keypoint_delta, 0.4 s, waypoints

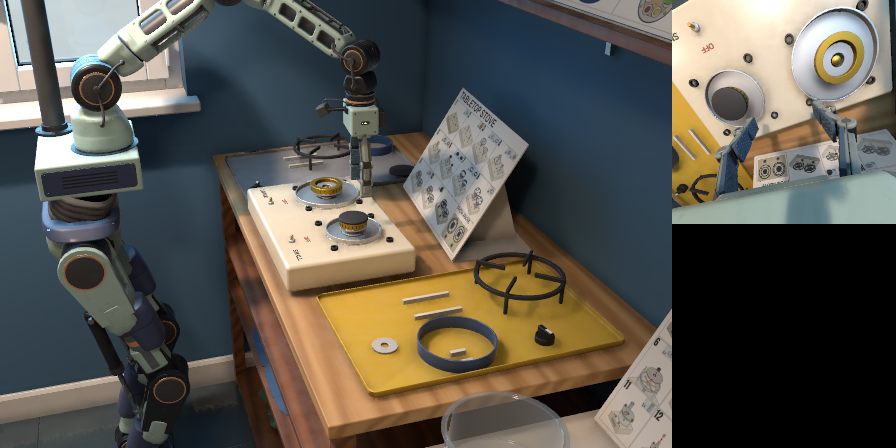R 49 691 1618, 1 100 -1, -18 1 98, 95. Base. Camera 1667, 0 44 90, 100 1 0

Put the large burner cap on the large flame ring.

R536512606526497501410497441 B500500500
